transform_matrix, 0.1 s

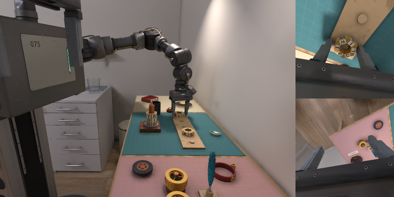R 421 -318 1125, 0 0 -100, 0 100 0, 110. L 565 346 826, 0 0 -100, -87 -49 0, 62. Base. Camera 609 -506 1138, -24 93 -27, 97 25 1
right matrix: -1.000 0.001 0.000 0.421 0.001 1.000 0.000 -0.318 0.000 0.000 -1.000 1.125; gripper: 0.110
left matrix: 0.491 -0.871 -0.003 0.565 -0.871 -0.491 0.003 0.346 -0.004 0.001 -1.000 0.826; gripper: 0.062
base: 0.000 0.000 0.000

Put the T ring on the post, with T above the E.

left matrix: 0.491 -0.871 -0.002 0.564 -0.871 -0.491 0.003 0.345 -0.003 0.001 -1.000 0.826; gripper: 0.036
